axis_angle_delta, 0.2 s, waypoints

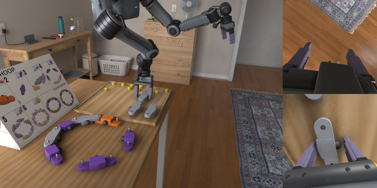R 286 -236 27, 0 0 -100, -99 -13 0, 68. L 639 354 280, 21 28 -94, 57 -81 -11, 94. Base. Camera 762 -1337 561, -37 84 -40, 91 41 2

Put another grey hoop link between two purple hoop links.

right position: 0.0 0.0 0.0; gripper: 2.8
base: 0.0 0.0 0.0
